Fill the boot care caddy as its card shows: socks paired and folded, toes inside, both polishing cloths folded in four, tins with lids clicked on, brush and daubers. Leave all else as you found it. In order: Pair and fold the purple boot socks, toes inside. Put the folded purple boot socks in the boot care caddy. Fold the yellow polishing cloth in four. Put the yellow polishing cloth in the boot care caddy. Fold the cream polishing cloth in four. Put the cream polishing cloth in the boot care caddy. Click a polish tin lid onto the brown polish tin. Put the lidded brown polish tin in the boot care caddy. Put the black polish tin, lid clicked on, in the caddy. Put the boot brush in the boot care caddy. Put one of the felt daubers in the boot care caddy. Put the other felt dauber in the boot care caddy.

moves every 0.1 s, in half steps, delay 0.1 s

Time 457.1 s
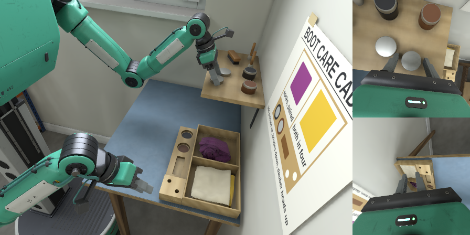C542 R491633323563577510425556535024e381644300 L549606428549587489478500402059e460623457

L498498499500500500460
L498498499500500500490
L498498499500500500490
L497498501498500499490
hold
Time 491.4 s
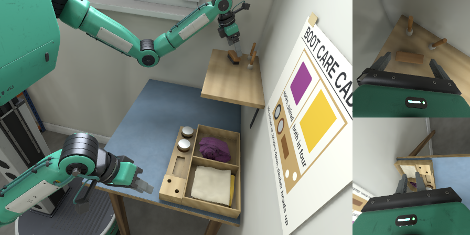C542 R491633323563577510425556535024e381644300 L574595477549587507514500401109e473605474

hold
hold
L496498499
hold
hold
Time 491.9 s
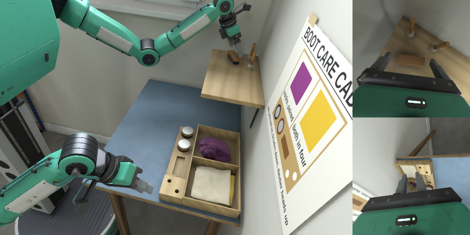C542 R491633323563577510425556535024e381644300 L575596478549587507515500401109e474604474

L496500499500500500497
L496504499
L496508499500500500497
L496510499
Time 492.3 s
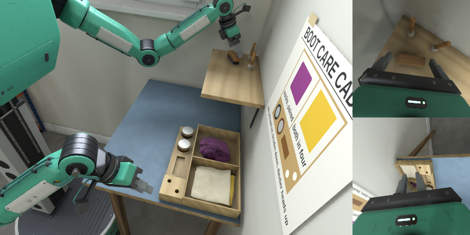C542 R491633323563577510425556535024e381644300 L575597478549587507515500401103e473605474

L496508499
L498508499
L498508499
L496508499
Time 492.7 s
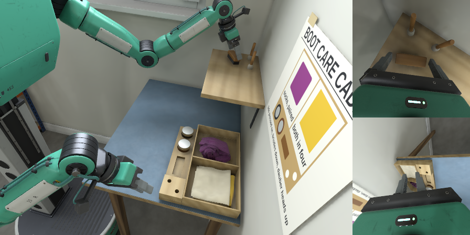C542 R491633323563577510425556535024e381644300 L575600478549587507515500401103e473606474

L496508499500500500497
L496508499501500498497
L496508499
hold
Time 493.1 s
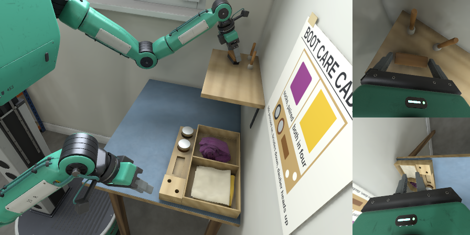C542 R491633323563577510425556535024e381644300 L575602477549587507515500401100e471607474

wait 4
L496496499
hold
hold
L496498499500500500460
L498498499500500500460
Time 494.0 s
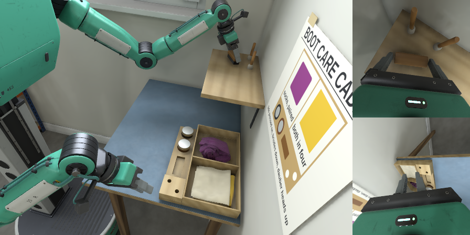C542 R491633323563577510425556535024e381644300 L575602477549587507515500401100e471608474

L498496499500500500490
L498498499500500500490
L496498499500500500490
hold
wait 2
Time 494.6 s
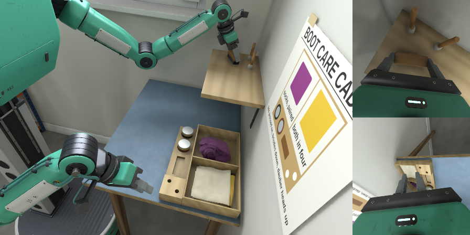C542 R491633323563577510425556535024e381644300 L575602477549587507515500401089e471608474

L495474496
L493454491
L484456475501504498500
L476470457501508496500
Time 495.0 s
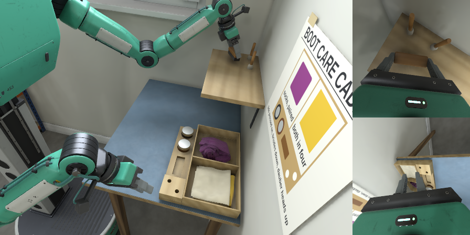C542 R491633323563577510425556535024e381644300 L574596476549587507514500401089e473606474

L467480434501510496500
L462484418500510496500
L460490413500510496500
L461494415500510496500
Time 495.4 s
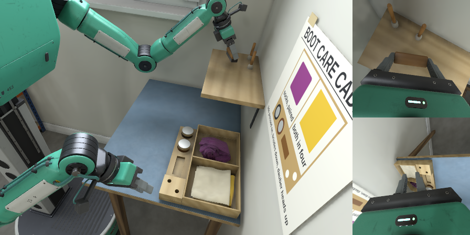C542 R491633323563577510425556535024e381644300 L567593461553585504507500400089e471609469

L464496420500512496500
L465498423499512497500
L464498425501510498500
L465500423501510498500
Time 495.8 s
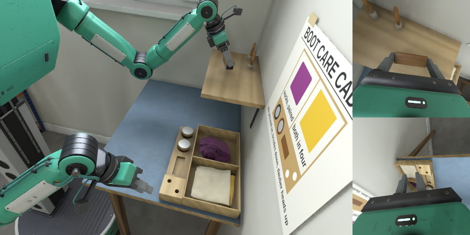C542 R491633323563577510425556535024e381644300 L559592443555583499499500400089e468614462

L464500425499510497500
L464500425499510497500
L461502426499510497500
L461502428501510498500
